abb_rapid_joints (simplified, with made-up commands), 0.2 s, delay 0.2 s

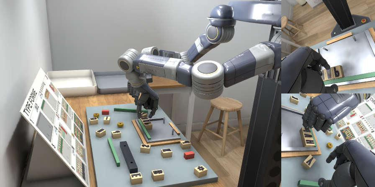R joints 70 51 -84 104 70 -61 -24, 475 -170 87, 9 10 -99, 64 75 14, 23, tips 15 20 124, 16 74 125, 6 43 74, -10 40 66, -21 39 60. L joints -3 74 -74 48 90 -101 -111, 487 -27 84, 20 8 -98, 93 29 22, 23, tips 15 -20 124, 15 -73 125, 6 -44 73, -10 -39 63, -21 -39 57. Torso joints 587. Base. Camera 756 858 518, -25 -90 -35, -97 26 3
T_ROB_R: MoveAbsJ [69.5,51.1,-84.1,103.9,69.8,-61.2,-24.5], v10, fine, tool0;
T_ROB_R: g_MoveTo 23.4;
T_ROB_R: Set_thumb [14.9,20.0,124.1];
T_ROB_R: Set_index [15.5,73.6,125.2];
T_ROB_R: Set_middle [6.4,43.3,73.9];
T_ROB_R: Set_ring [-9.9,39.9,65.7];
T_ROB_R: Set_little [-21.3,38.8,59.7];
T_ROB_L: MoveAbsJ [-2.7,74.1,-74.0,48.3,90.0,-100.8,-111.3], v10, fine, tool0;
T_ROB_L: g_MoveTo 23.3;
T_ROB_L: Set_thumb [15.1,-20.4,124.0];
T_ROB_L: Set_index [15.2,-73.5,125.3];
T_ROB_L: Set_middle [6.4,-43.9,72.8];
T_ROB_L: Set_ring [-9.8,-39.2,63.1];
T_ROB_L: Set_little [-21.3,-39.1,57.0];
Set_torso [587.1];
Set_base [0.0,0.0,0.0];

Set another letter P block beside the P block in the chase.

T_ROB_R: MoveAbsJ [60.7,54.5,-83.8,105.6,59.5,-66.8,-5.1], v200, fine, tool0;
T_ROB_R: g_MoveTo 23.6;
T_ROB_R: Set_thumb [15.0,19.8,124.1];
T_ROB_R: Set_middle [6.4,43.3,74.0];
T_ROB_R: Set_ring [-10.0,39.9,65.8];
T_ROB_R: Set_little [-20.6,38.9,59.1];
T_ROB_L: MoveAbsJ [3.9,71.7,-70.0,50.9,88.5,-89.4,-80.7], v150, fine, tool0;
T_ROB_L: g_MoveTo 23.8;
T_ROB_L: Set_thumb [15.2,-20.4,124.0];
T_ROB_L: Set_middle [6.1,-43.4,73.7];
T_ROB_L: Set_ring [-9.8,-39.2,65.1];
T_ROB_L: Set_little [-21.3,-39.1,59.9];
Set_base [-0.2,-0.2,0.0];
